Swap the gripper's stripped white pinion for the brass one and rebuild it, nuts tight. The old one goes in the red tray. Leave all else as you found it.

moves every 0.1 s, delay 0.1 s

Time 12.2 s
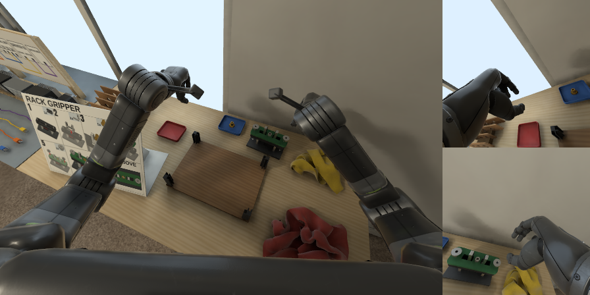C556 R561600348502594533558472576035t515522624i524572625m506572625r490540566l479539559e603602276 L472591364508593535485536408013t515473624i515434625m506456574r490460566l479461560e416606290 E502555

Re527465508
Re523465508
Re520465508
Re517465507
Re515465507
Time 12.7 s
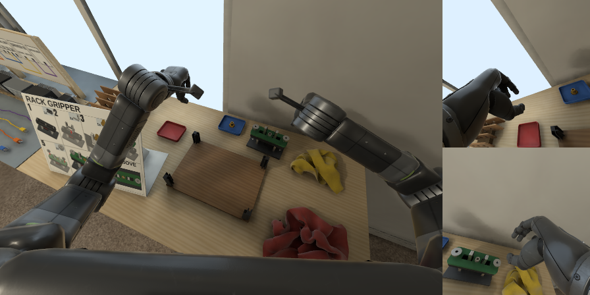C556 R561600348502594533558472576035t515522624i524572625m506572625r490540566l479539559e614584280 L472591364508593535485536408013t515473624i515434625m506456574r490460566l479461560e416606290 E502555

Re513465507
Re512465506
Re508466506
Re506467506
Re504467506
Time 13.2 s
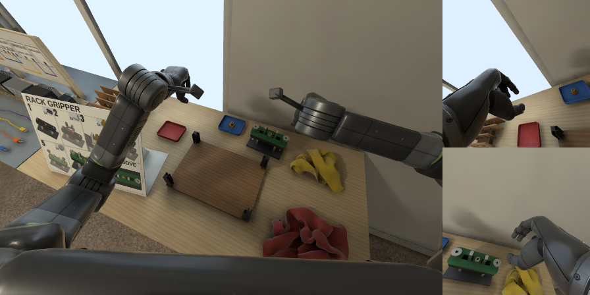C556 R561600348502594533558472576035t515522624i524572625m506572625r490540566l479539559e619567283 L472591364508593535485536408013t515473624i515434625m506456574r490460566l479461560e416606290 E502555

Re504466505
Re501468505
Re500466505
Re498468505
Re497465505
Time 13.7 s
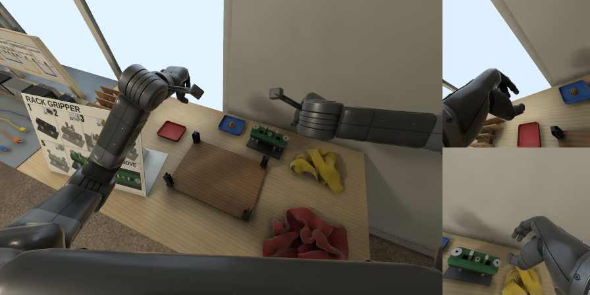C556 R561600348502594533558472576035t515522624i524572625m506572625r490540566l479539559e619550286 L472591364508593535485536408013t515473624i515434625m506456574r490460566l479461560e416606290 E502555

Re494465505 Le500501500
Re492464505
R499499499500501500500e489466506
R500505500497509501500e484479513
R500512501494518503500e479495520
